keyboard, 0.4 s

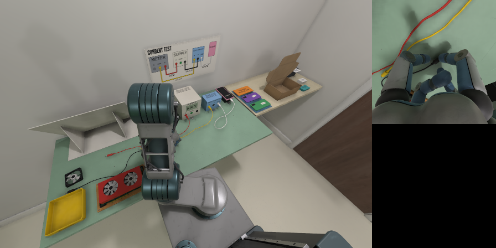R -98 708 389, -7 100 -3, 45 0 -89, 30, tips 0 -25 158, 29 0 157, 0 23 156, 24 0 98. Base. Head -28 51. Camera 736, 0 78 62, 100 0 0

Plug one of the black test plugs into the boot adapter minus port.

> index -1 0 -1
